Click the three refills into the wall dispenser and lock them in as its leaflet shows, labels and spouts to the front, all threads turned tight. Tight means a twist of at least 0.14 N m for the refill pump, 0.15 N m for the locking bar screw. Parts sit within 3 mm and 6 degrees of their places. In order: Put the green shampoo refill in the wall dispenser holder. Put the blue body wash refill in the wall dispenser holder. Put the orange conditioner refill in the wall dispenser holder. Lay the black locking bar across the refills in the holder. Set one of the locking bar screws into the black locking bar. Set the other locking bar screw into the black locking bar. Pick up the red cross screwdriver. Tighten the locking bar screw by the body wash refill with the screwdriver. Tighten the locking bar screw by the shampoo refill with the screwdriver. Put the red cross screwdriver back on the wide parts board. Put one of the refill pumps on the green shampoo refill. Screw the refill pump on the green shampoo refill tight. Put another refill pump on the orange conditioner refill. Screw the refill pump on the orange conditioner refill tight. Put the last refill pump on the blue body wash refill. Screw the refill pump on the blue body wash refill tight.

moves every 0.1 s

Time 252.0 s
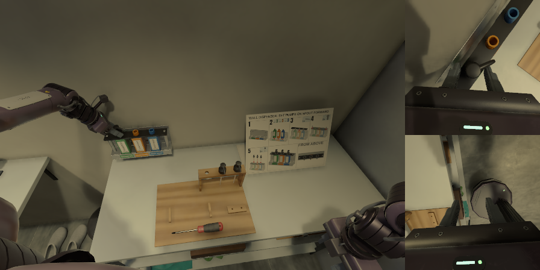C547 R584647273505600501510500401050e628552223 L406648391537588529562499421046e392554301 E516547

hold
L500497497
L495487494
L491476490500499500500
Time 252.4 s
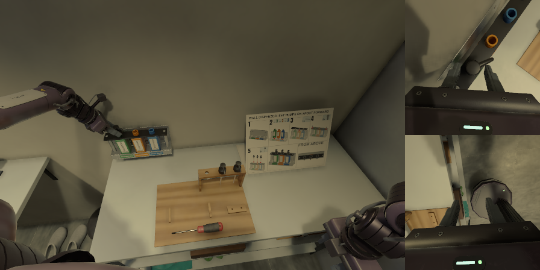C548 R584647273505600501510500401050e628552223 L404645390537588529562500422046e390553299 E516547

L490471488500492500500
L492472487500482500500
L499481488500466500500
L506490490500452500500
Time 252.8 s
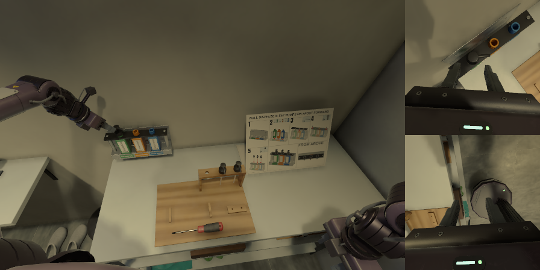C547 R584647273505600501510500401050e628552223 L402635386523588541587500451046e381551287 E516547

L511495494500447500500e494500489
L512498497500447500500e507496511
L512499501500448501500
L511499503500449501500
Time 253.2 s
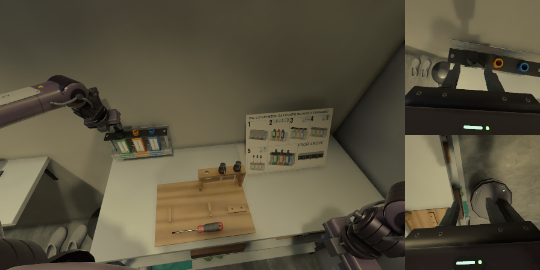C547 R584647274505600501510500401050e628552224 L407635385486588545596500529046e382550289 E516547

L509501504500448500500
L507504506500446500500
L501511508500453500500
L495520508500465500500
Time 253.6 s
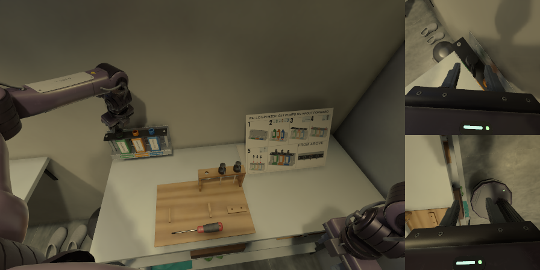C548 R583647273504600501510500401050e627552223 L408639389460588524552500585046e401551308 E516547

L490524506500479501500
L489523503500490500481
L490516501
L494509500
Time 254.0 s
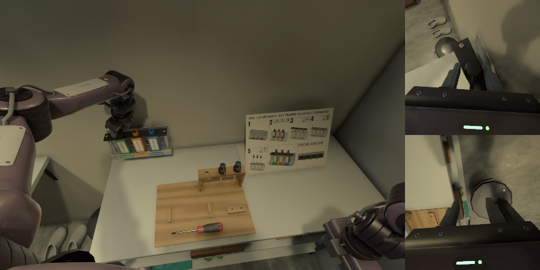C548 R584647273505600501510500401050e628552222 L404648391457588518539500592038e410557314 E516547

hold
L500500498
hold
hold
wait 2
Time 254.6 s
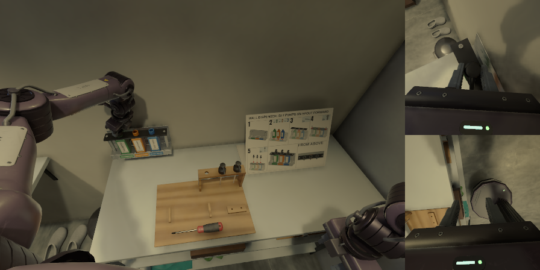C547 R584647273504600501510500401050e628552223 L404648391457588519539500592031e410557314 E516547

L500501499500517500500e486493493
L500501500500535500500
L500501500500547500500
L501501500500553500500
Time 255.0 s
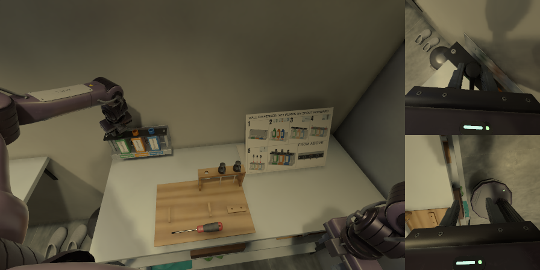C547 R583646273504600501510500401050e627552223 L404648392469588536575500566031e397553306 E516547

L501501499499555500500
L502501499499556500500
L502501499500556500500
L502501499500555500500
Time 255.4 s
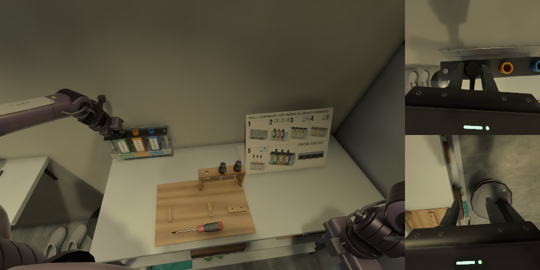C547 R584646274505600501510500401050e628552224 L405648392506588547599500488031e386552294 E516547

L502501498500552500500
L502501498500547501500
L502501498501534501500
L501501498501520500500
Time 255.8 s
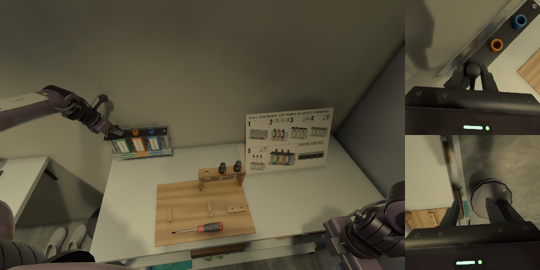C547 R584646274505600501510500401050e628552223 L405648392534588533570499429031e390552299 E516547

L501501498501511500500
L501501498500505501515
hold
hold
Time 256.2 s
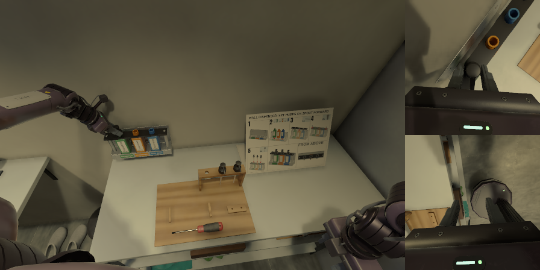C547 R584646274505600501510500401050e628552223 L405648392537588529563500422031e392552301 E516547

hold
hold
hold
L500496498
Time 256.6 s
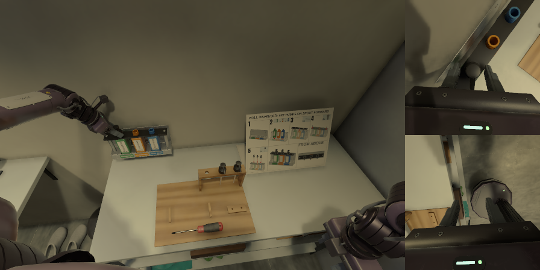C547 R584646273505600501510500401050e628552223 L406649391537588529562500422046e392553300 E516547

L495486494
L491475490500498500500
L490471488500492500500
L493473487500483500500
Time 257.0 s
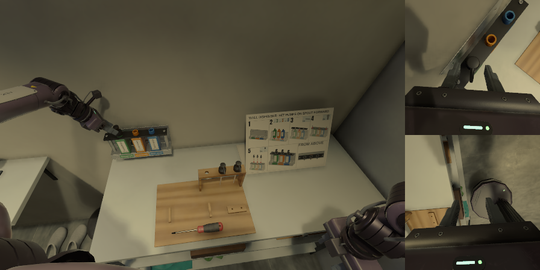C547 R584646273505600501510500401050e628552223 L402640388535588531567500425046e386549294 E516547

L499481488500466500500
L506489490500452500500
L511495494500448500500
L512498497500447500500
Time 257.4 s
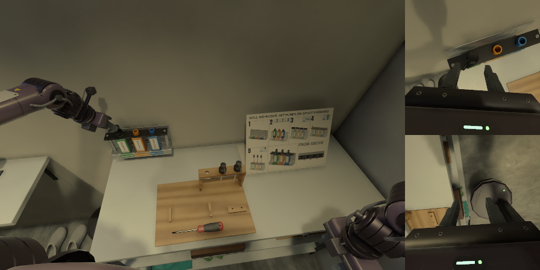C547 R584646274505600501510500401050e628552223 L404635385510588546598500480046e379550284 E516547

L512499501500447501500
L511500503500448501500
L510501505500447500500
L507504507500446500500
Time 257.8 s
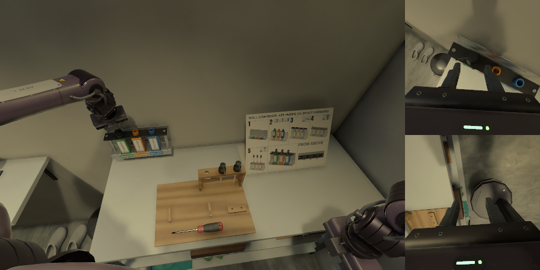C547 R584647274505600501510500401050e628552223 L408635386473588538582500557046e390549299 E516547

L501512508500454501500
L494521508500466501500
L489524505501480500500
L488521503501491500481
